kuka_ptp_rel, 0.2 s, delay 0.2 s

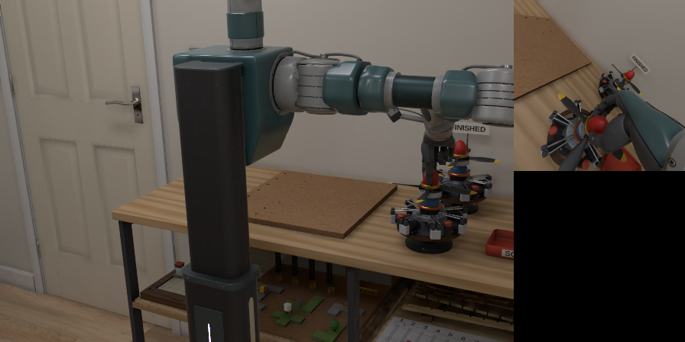R joints 81 94 -98 130 61 -43 33, 408 -288 181, -2 3 -100, 97 25 -1, 29, tips 15 23 124, 24 65 125, 6 70 125, -10 42 57, -22 42 51. Torso joints 780. Base. Camera -1103 -711 695, 82 49 -30, 50 -86 -5

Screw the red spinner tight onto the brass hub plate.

PTP_REL {A1 0.89, A2 -6.79, A3 -1.49, A4 1.53, A5 -5.21, A6 -17.96, A7 25.74}
GRIP(14.4)
SET_torso({t1 3.8})
